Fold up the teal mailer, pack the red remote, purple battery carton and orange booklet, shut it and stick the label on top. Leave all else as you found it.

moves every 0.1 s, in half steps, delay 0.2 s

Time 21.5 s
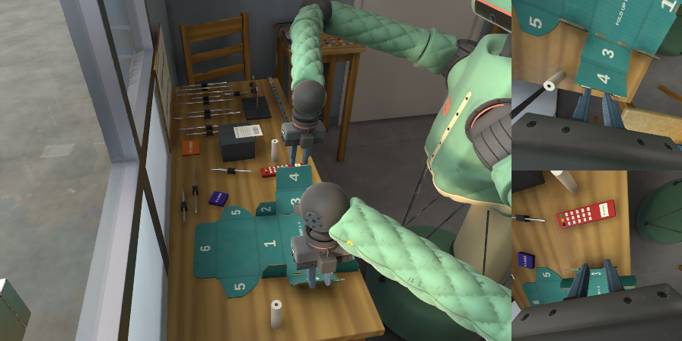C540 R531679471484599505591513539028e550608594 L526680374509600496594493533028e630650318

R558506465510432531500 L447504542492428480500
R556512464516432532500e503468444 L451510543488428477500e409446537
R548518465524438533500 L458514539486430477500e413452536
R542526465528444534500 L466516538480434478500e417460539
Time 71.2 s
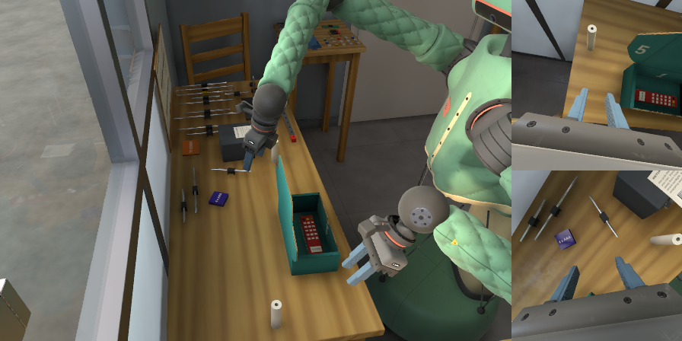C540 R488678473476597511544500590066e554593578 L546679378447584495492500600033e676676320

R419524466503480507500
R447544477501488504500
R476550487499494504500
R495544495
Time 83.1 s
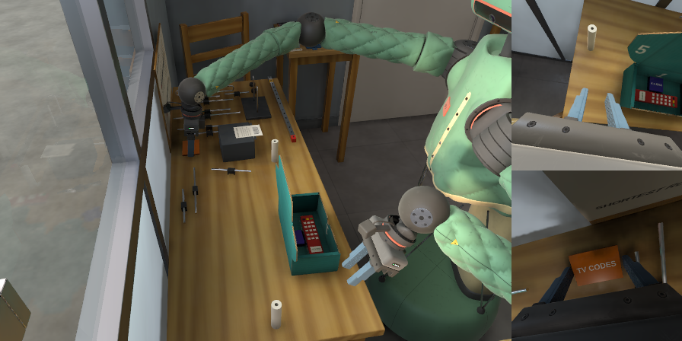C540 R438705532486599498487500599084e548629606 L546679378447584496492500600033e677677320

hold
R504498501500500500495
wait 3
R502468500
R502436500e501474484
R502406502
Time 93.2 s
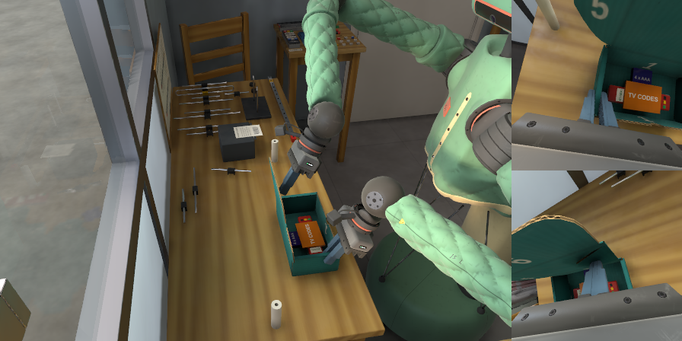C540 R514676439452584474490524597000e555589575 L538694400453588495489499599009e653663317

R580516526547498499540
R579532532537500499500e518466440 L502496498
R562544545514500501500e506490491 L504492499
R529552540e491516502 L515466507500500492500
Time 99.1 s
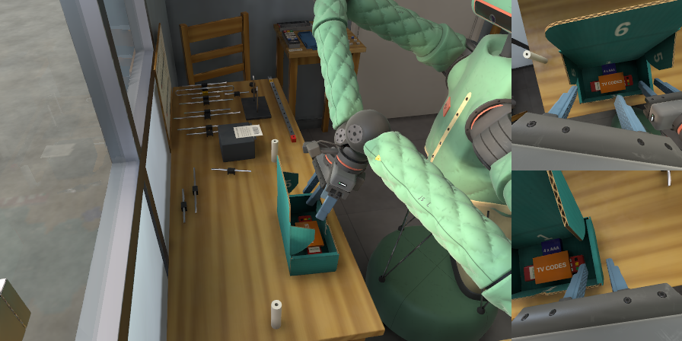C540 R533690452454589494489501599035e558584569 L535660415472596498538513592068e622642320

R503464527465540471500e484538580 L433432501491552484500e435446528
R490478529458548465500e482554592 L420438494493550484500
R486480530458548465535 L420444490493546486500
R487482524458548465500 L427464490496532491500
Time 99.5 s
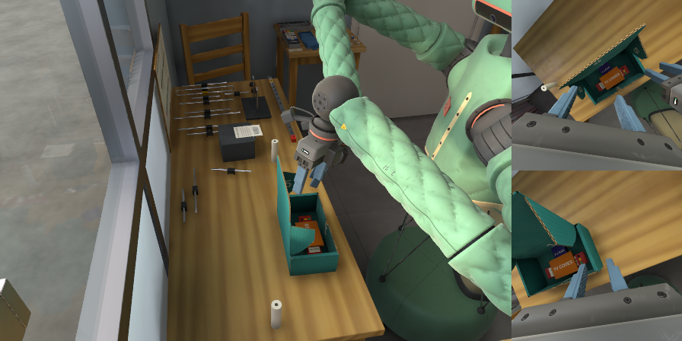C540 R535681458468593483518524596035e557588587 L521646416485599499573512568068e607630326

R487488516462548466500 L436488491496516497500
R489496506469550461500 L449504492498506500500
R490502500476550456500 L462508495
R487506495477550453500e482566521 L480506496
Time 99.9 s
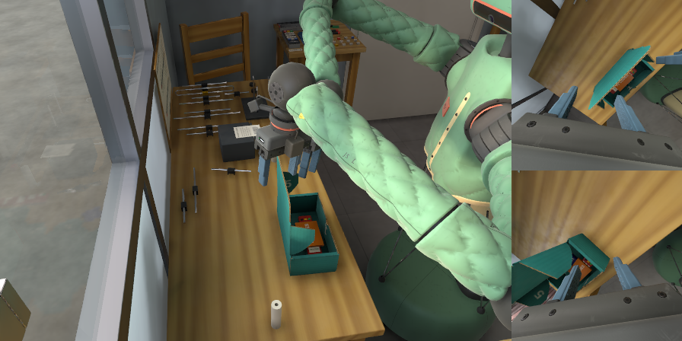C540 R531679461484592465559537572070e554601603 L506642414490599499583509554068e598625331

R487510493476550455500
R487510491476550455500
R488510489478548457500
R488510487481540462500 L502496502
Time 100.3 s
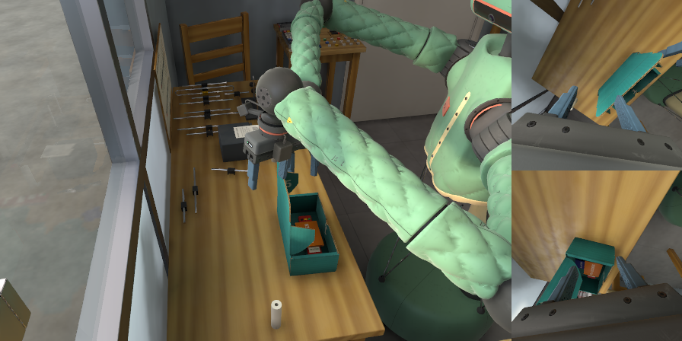C540 R528681460501588452591519537070e552613609 L503643414489599499583509554068e597624332

R491516484485532471500
R496528479491520484500
R503534474e486528469
R504530480e488520469
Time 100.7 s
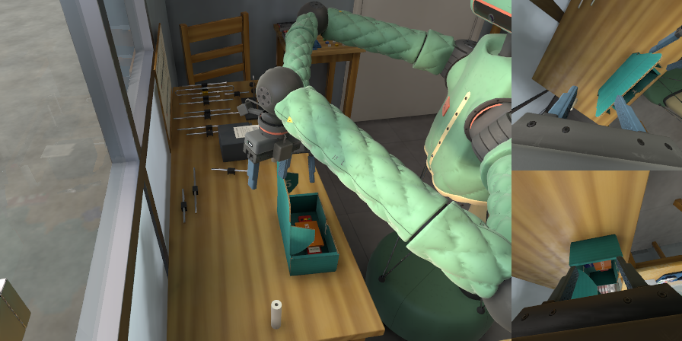C540 R525687455507581442599500512070e550622610 L503643414489599499583510555068e597625332

R504520491
R502514498
R502516500
R502518500
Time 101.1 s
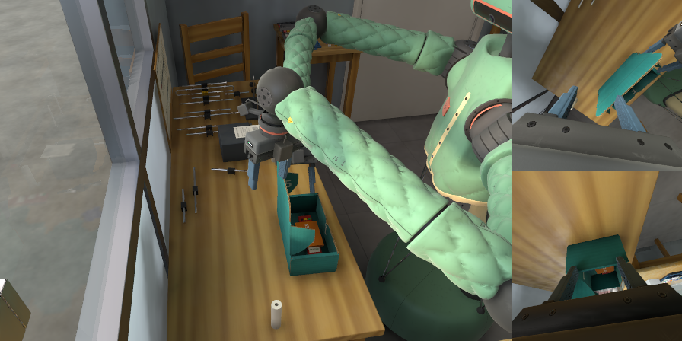C540 R526690453506580441599501512070e549624607 L504643414489599499583510555068e597625332

hold
hold
hold
L507508507500502500500
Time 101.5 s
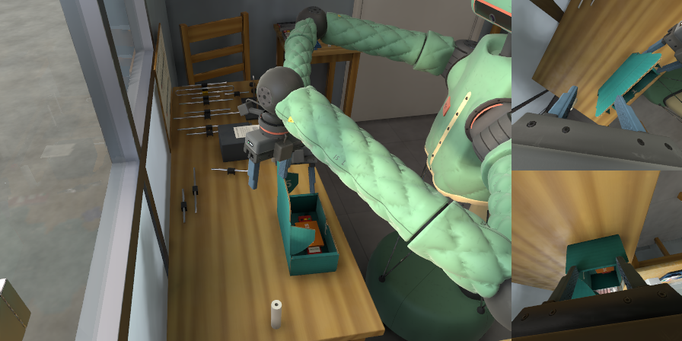C540 R526690453507580440599501512070e549625607 L503643414489599499583510555068e597625332

L512520511
L511522506500502500500
L510516502e502504498
L516516503e507500497
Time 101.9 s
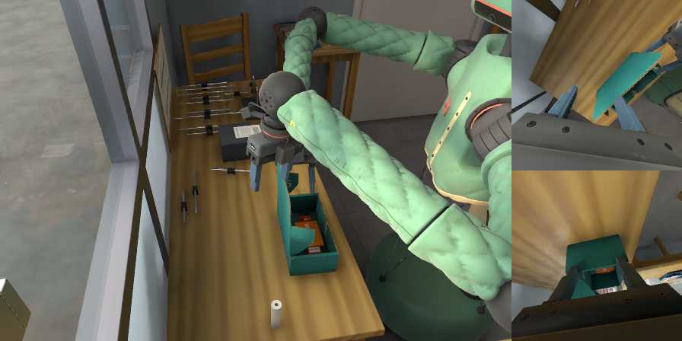C540 R526690453507580440599501512070e549625607 L505647415489599499584509553068e598626331

L524518505498502500500e509508494
L539526508498510498500e512516492
L551534512497518495500
L544546513497526495500
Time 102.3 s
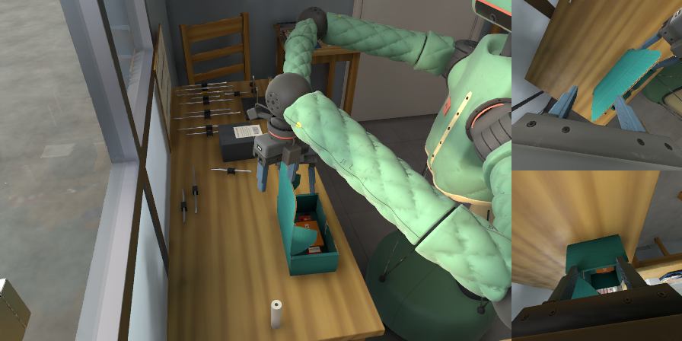C540 R526690453507580440599501512070e549625607 L512648416493600500587506549069e600627330

L530552514496532497500
L522548514496534497500
L519542516498534498500
L513540515498534498500
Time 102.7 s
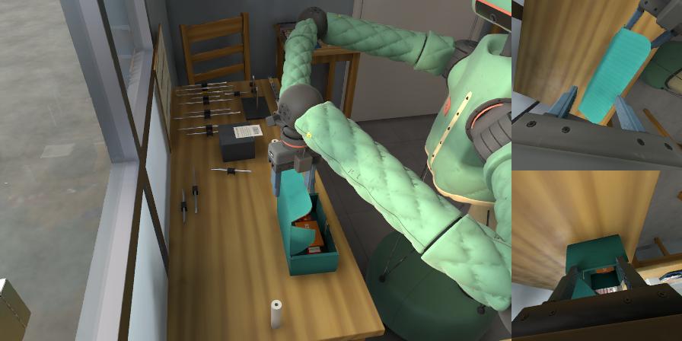C540 R526690453507580440599501512070e549625607 L518656419497600500595503531069e602630328

L506534511498528498500
L502522509500516498500
hold
hold
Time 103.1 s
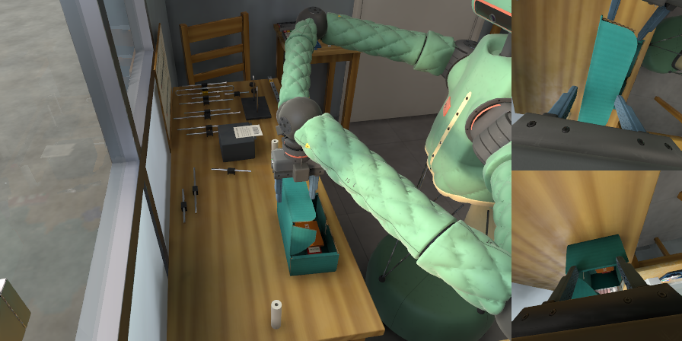C540 R526690453507580440599501512070e549625607 L520664421500600500599500511069e602632328

L502498500500500502483
hold
hold
hold
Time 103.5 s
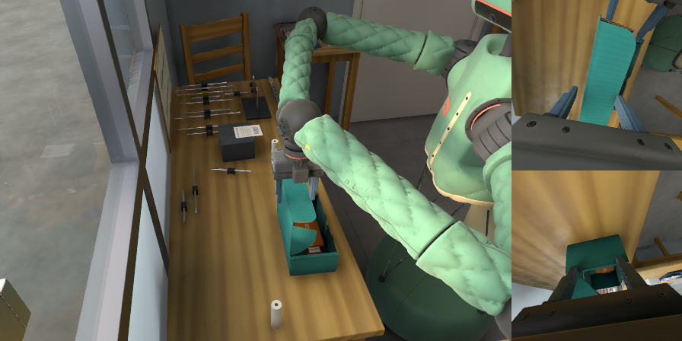C540 R526690453507580440599501512070e549625607 L520664421500600500599500511053e602632328

hold
hold
L513506505502500492500
L527512505500500488497
L535522507500498502500
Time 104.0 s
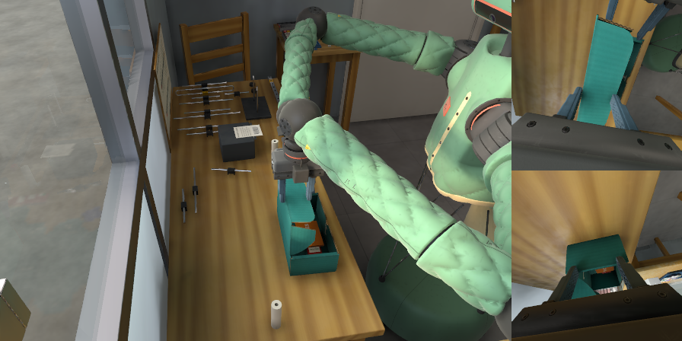C540 R526690453507580440599501512070e549625607 L521664421502600501599498511052e602632328

L540530506498498520496
L538538503497500528500
L534542505496500532500
L526542503497500534500
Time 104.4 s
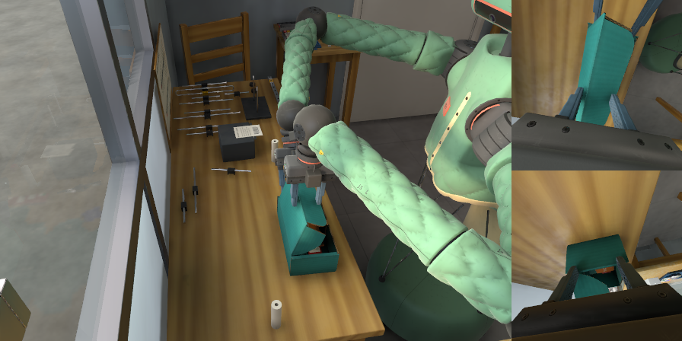C540 R526690453507580440599501512070e549625607 L529670422492600499599508512049e609637325

L520542504497500536500
L514538503496500532500
L510536502497500528497
L506532501498500522508
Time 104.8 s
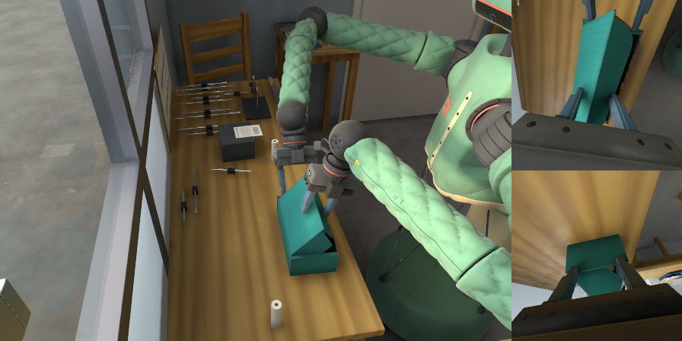C540 R526690453507580440599501512070e549625607 L533679422467594496594533511049e619643321

L504524503499500514500
L505518503500500498500
R502516502 L510514502502500482510
R505508505 L512514502504500470506
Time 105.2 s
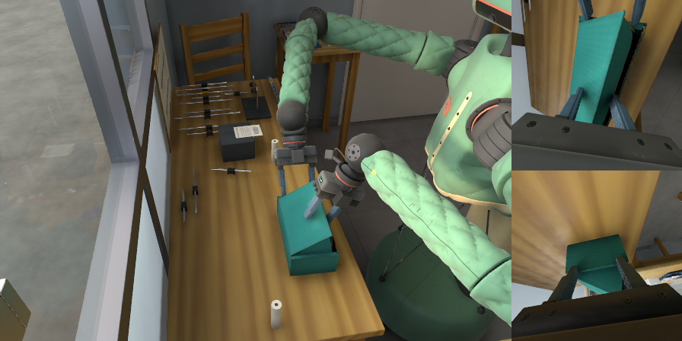C540 R526690453507580440599501512070e549625607 L535684423459591495590542510049e624646320

R506500509 L516512503505500462505
R505486515 L520514504505500456500
R504470521 L520510504504500458500
R503458527 L514510503503500466500e467482512
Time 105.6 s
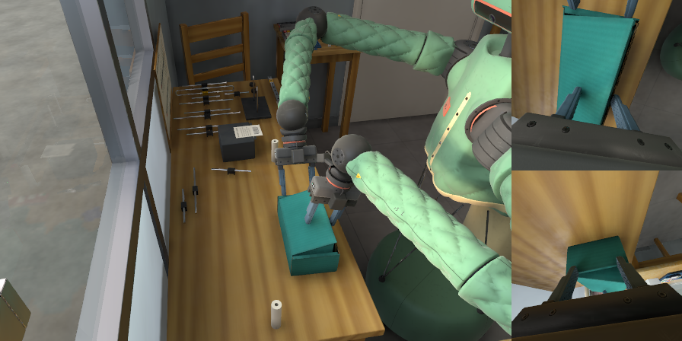C540 R526688455507581441599500512070e549624609 L538688423487599499599513511065e618644321

R502458529 L507512504503500474500e471482511
R499462526 L504510503502500482500
R500474520 L504508503
R500486510 L504506501501500496500
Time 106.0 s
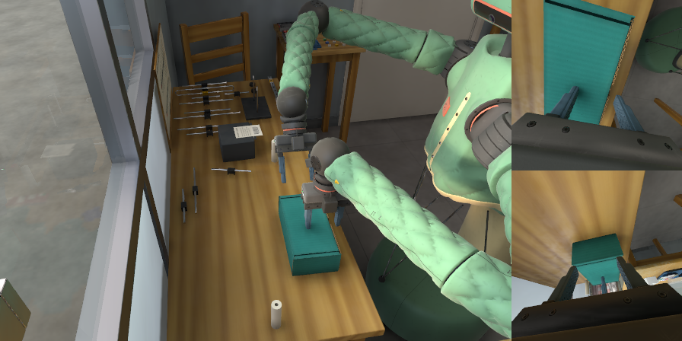C540 R526681460507581441599501512070e552620614 L539690423503600500599497511065e613641323

hold
R502498500
hold
R503494505 L502504502
R506474524 L504494503
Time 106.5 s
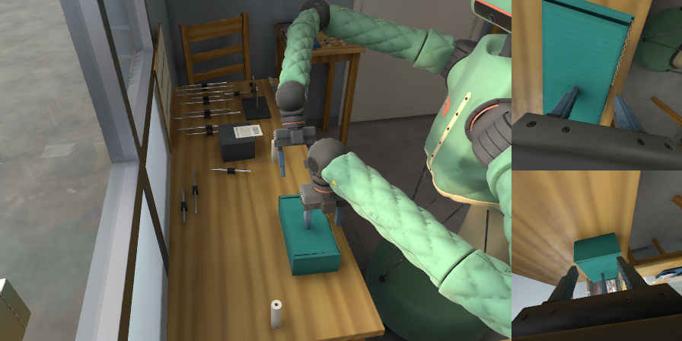C540 R526680461507581442599500512070e552620615 L539690423503600501599496511065e613641323

R509454547502502502460 L504482503
R501450576508506520500e537438550 L502466502
R489458598515510540500e554404556 L504456503
R480464610521512551500e566394558 L504458501
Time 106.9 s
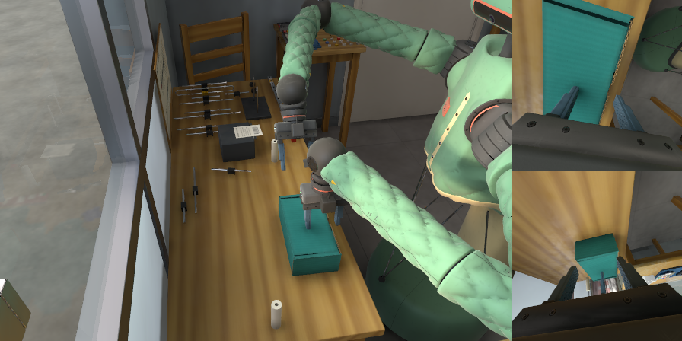C540 R526674468504582443599503511065e558612623 L538688423505600501599495511064e612640323

R475472615522512553500e568404548 L502464500
R473484617524514554500e564422545 L502474500
R472496619524516556500e557448544 L500484502
R472512619522514555500e544478545
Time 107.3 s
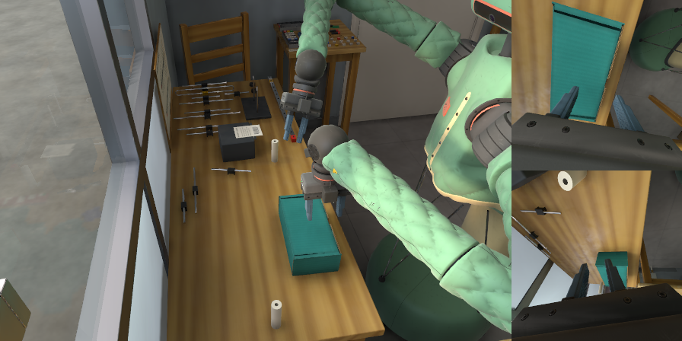C540 R521667492467584456592539505030e574590636 L539679423505600501599495511064e612639323

R475526613520512551500 L502496502
R479536606521512547500
R479544598520512545500e499552536
R479548575513510535500e489554524
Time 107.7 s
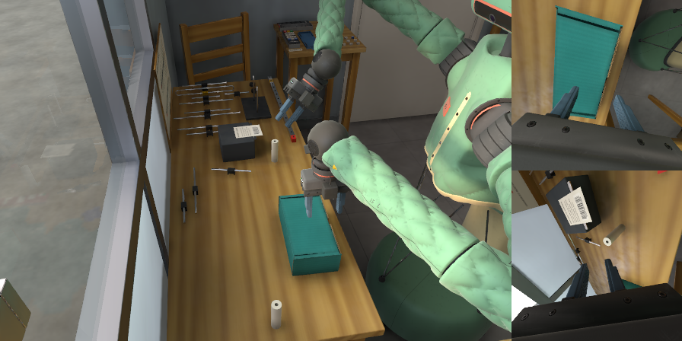C540 R515670517432569474570571506030e582590648 L539678423505600501599495511064e612639324

R480550551509508524500e480556510
R481546525506504513500e476546497
R484540507
R492522500
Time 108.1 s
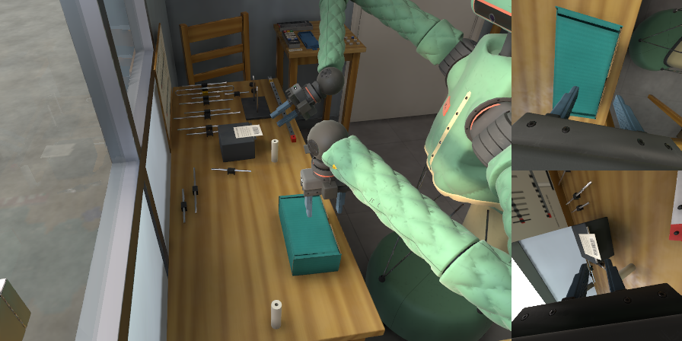C540 R510681532417553484553585509030e580600652 L539678423505600501599495511064e612639324

hold
hold
hold
R484498499 L477496481501500496460
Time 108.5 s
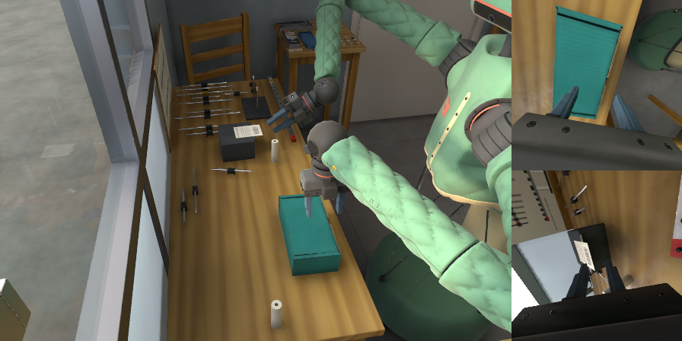C540 R508685532416553485552585509030e579603652 L539678423505600501599495511064e612639324

R466500495 L453496460502500490460
R458502496 L442496452500500488460
R462502497e485500483 L446496455500500488460
R472498498500500500500e485502481 L456494463500500490471
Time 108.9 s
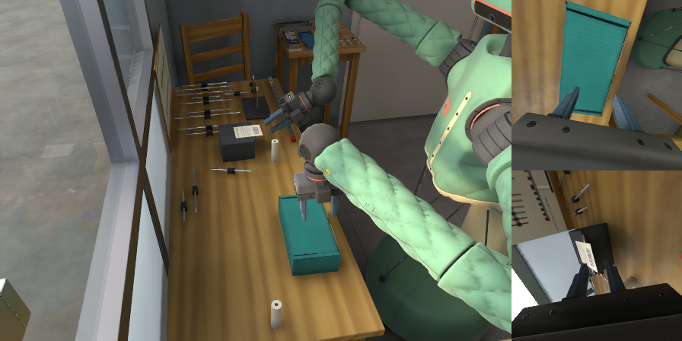C540 R502686531416553485552585509030e577604650 L530678416511599502599489511029e610638324

R480496498e487506485 L469494471501500494500
R490498500 L485494485
R498498502500500500470 L496496497498500500500
R504494503
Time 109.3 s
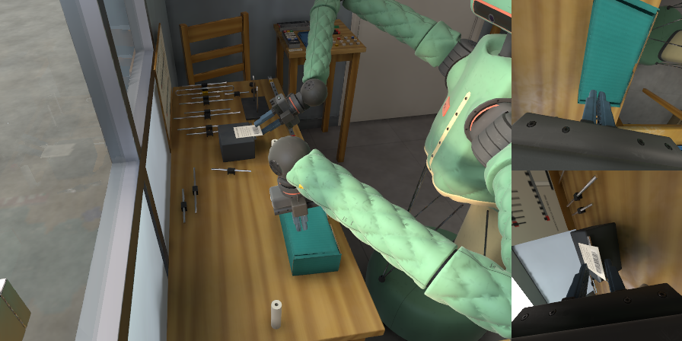C540 R497686530416553485552585510030e575603648 L523678409517599503598483511000e608637325

R504490503
R502490500
hold
hold
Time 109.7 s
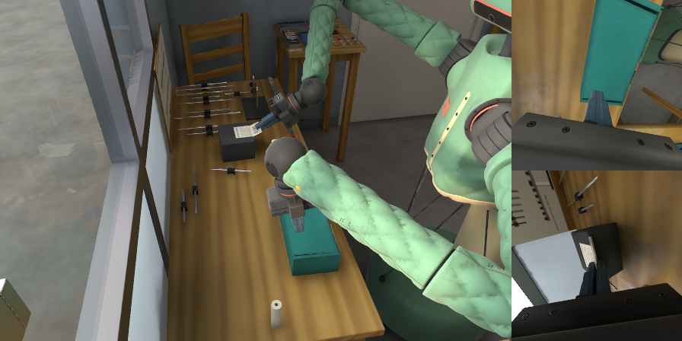C540 R496685530416553485552585509000e576603648 L522678409517599502598483511000e607637325

R514470503
R525444499e516466501
R535430476e508452479
R543432447e491454453
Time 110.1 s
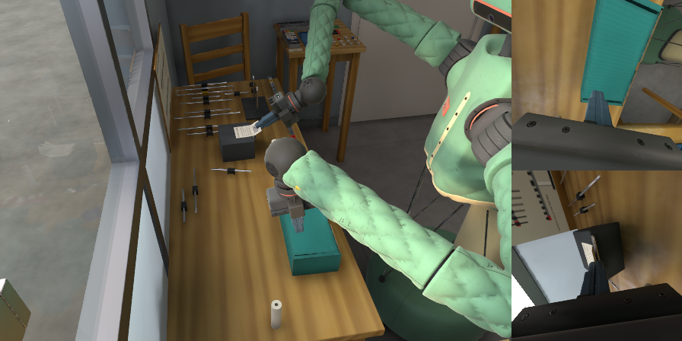C540 R498681530416553485552585510000e578599649 L522678409517599502598483511000e607637325

R545446417500502500500e470458427
R542468400e454470405
R544478392500502500500e450476394
R546480393e452480391
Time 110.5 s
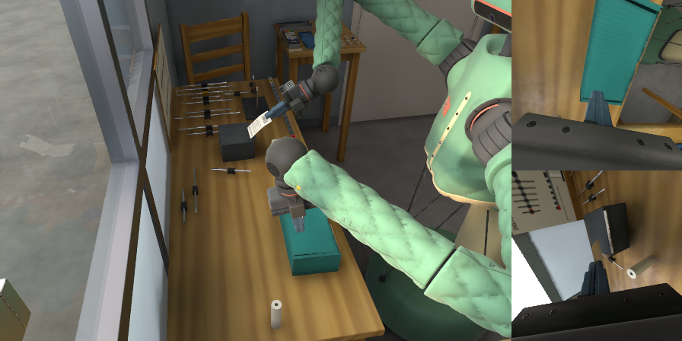C540 R508668513416553486552585509000e574588635 L522678409517599502598483511000e607637325

R548482391500502500500e455484385 L504494503
R546486391e459486380
R546492391500502502500e461494378
R546496391498502502500e464500375
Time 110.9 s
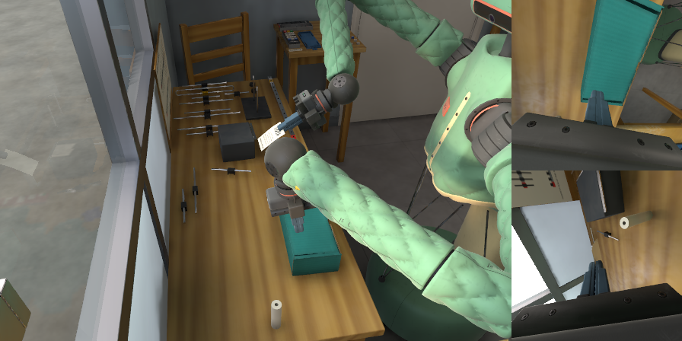C540 R517665490416553487553585509000e565583611 L522678409517599502598483511000e607637326

R546504393498502500500e468508375
R546504393500502500500e474510375
R546506393e480514374
R546506391500502500500e484518373
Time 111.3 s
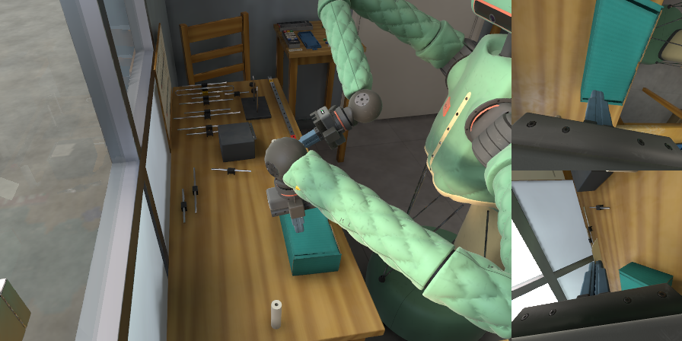C540 R527666465416553489552585507000e559582584 L522678409517599502598483511000e607637326

R539510394e490522376
R530516398
R516520407
R503522423
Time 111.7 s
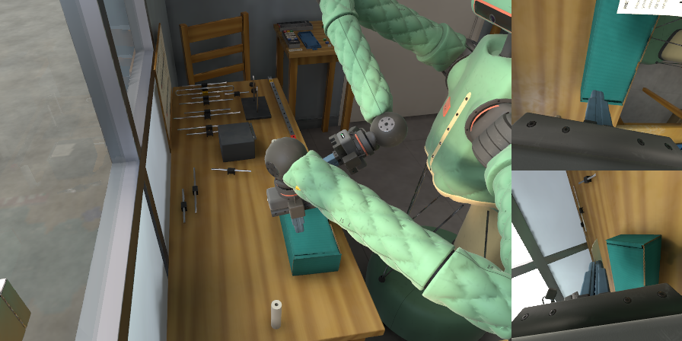C540 R535669444416553490553585507000e558585558 L522678409517599502598483511000e607637326

R497520442
R496516456
R498506477
hold
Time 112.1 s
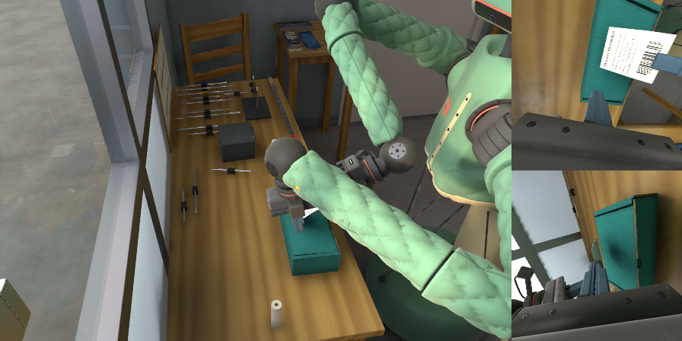C540 R535674427416553490553585507000e557591544 L522678409517599502598483511000e606637326

hold
hold
hold
hold
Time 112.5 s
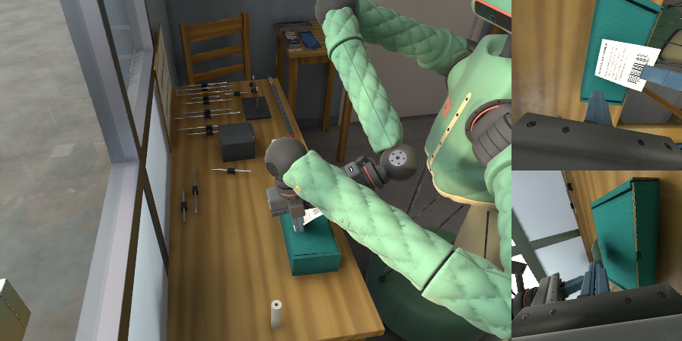C540 R535674426416553489553585507000e557591543 L522678409517599502598483511000e607637326

R498508500 L500504518
R494520501 L501510535
R500526502 L500514541
R511524504 L500514541
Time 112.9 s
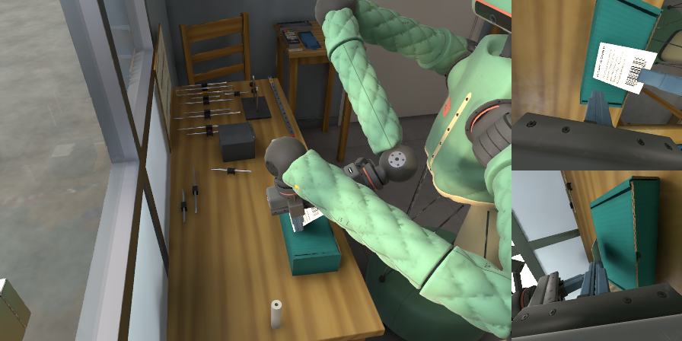C540 R534677426416553489553585507000e557593543 L522679413517599502598483511000e604636327

R518522503 L500514541
R516522503 L500514539
R512520502 L500514529e480492510
R508516502 L502516521e484494509
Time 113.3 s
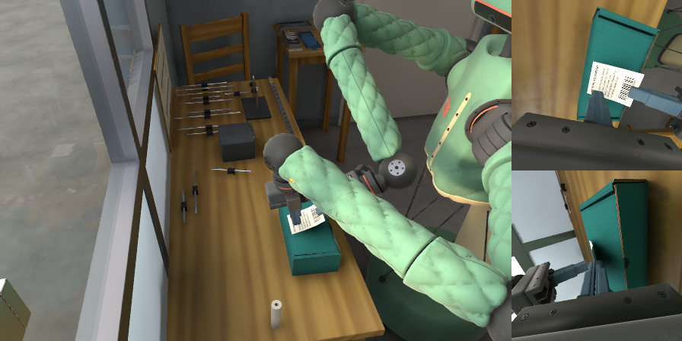C540 R536683426416553489553585507000e556596541 L521684422517599502598483511000e599635329

R506508501 L502518513e489502506
L502520509e491506504
L501516504
R504496501500500500515 L502512502
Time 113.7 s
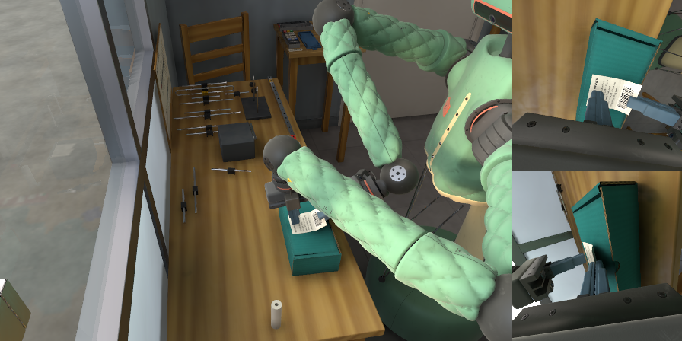C540 R537686426416553489553585507000e555597540 L521688424517599502598483511000e597634330

L502506502
hold
hold
hold
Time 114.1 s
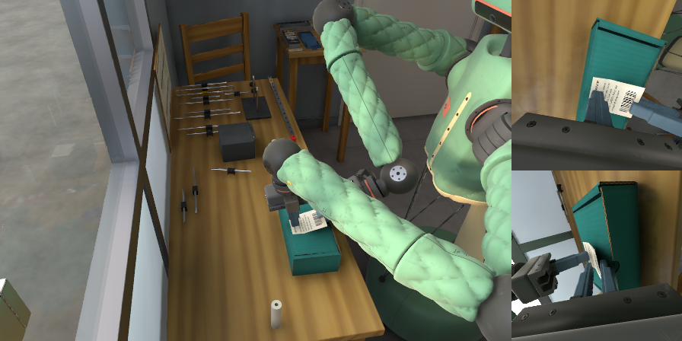C540 R537685426416553489553585507015e555597540 L521689424517599502598483511000e596634330

R509494504
R520492504e504498491
R532492504
R540494506
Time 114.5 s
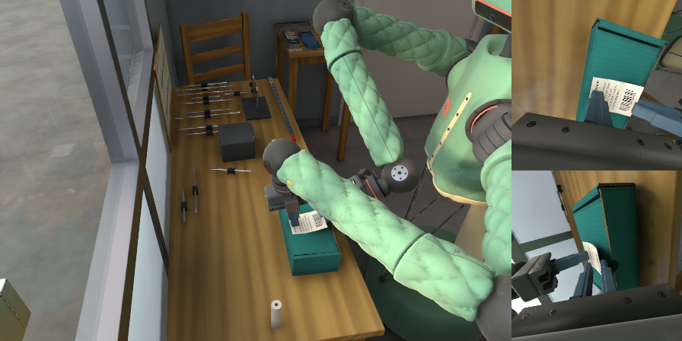C540 R539685426416553489553585507015e556596539 L521689424517599502598483511000e596634331

R527496505
hold
hold
hold
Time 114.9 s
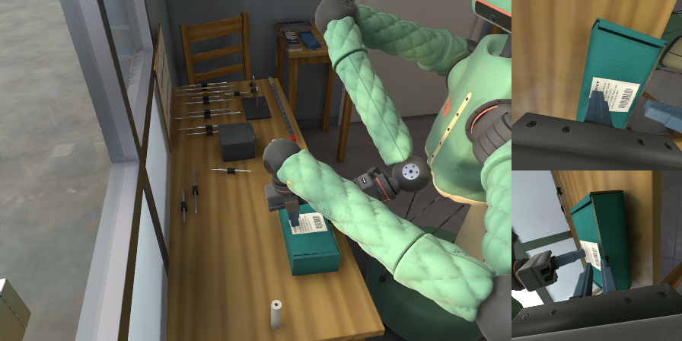C540 R544685427416553489553585507015e557595538 L521689424517599502598483511000e596634331

R503480537500500500515
R500464571500500498540 L504502503
R490460590504496489540 L509496504499500504500
R481462598509492477526 L518490503500500508500
R472468602512490468500e496486642 L527490505500500510500
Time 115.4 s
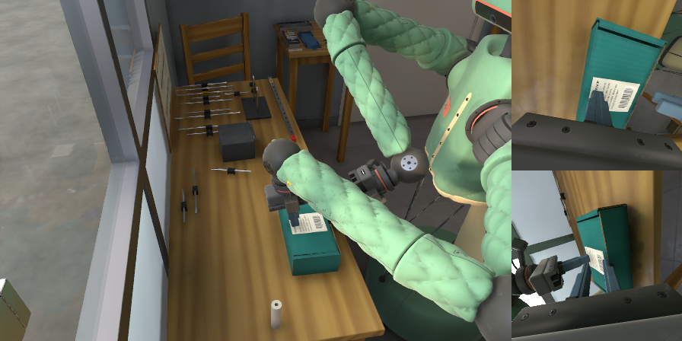C540 R544680437417554489554584508044e556590553 L521689424516599502598483511000e597635330

R466474599516488462500 L532496504498498508500
R465474595516486460500 L522506502499500504500
R463474597516486460500 L508512500
R463476595514486460500 L502508500
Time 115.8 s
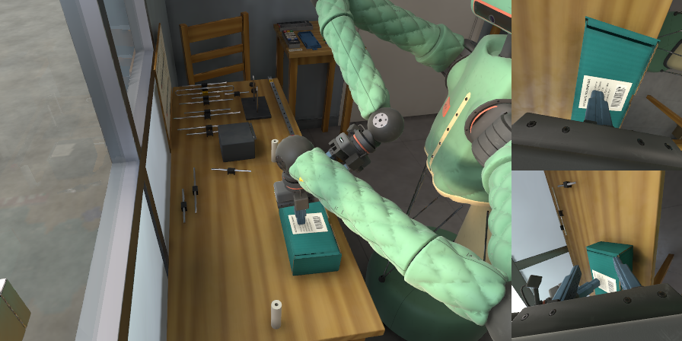C540 R537674459434574489572567521060e557588585 L527689425510599501599490512000e601637328

R466476589514486462500 L504504501500500502500
R472478578512488468500 L510496502498500508500
R476478569511490474500 L518490504499500514500
R483482556510492480500e505514536 L526492503499500514500
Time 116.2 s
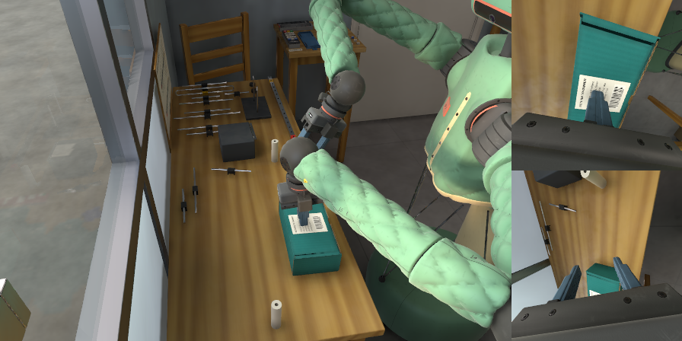C540 R529669479459591492584541535060e560592607 L527689425508600501599492512000e603637327

R490484541507496483500 L530496504498500510500
R495490524504498491500 L522504504
L510512502
L502508500
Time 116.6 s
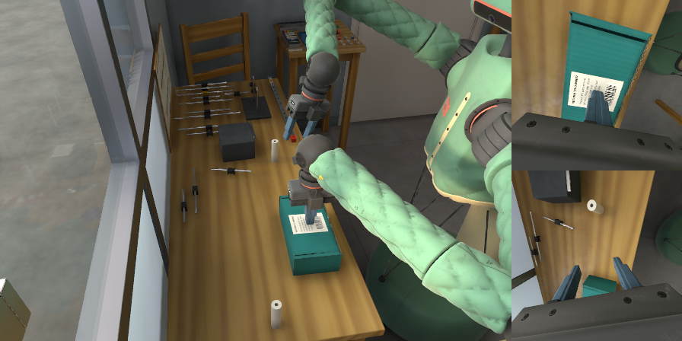C540 R525666489474596496587525541060e561593615 L532689426499600500599501512000e608639325

hold
L508496502501500496500
R502498500 L516488503501500494500
L526488505500500498500
